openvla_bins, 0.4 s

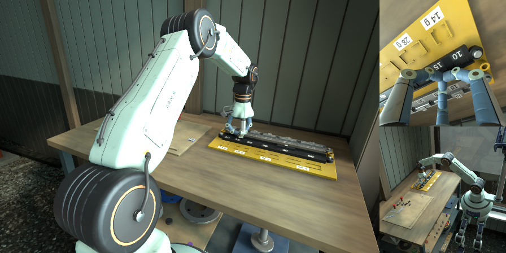R 200 39 870, 1 92 40, 1 -40 92, 0, tips 0 -7 130, 6 4 130, -6 3 131. Base. Camera 414, 0 -92 -40

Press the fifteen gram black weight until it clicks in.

117 101 122 127 129 126 0 128 128 128 128 128 128 128 128 128 128 128 128
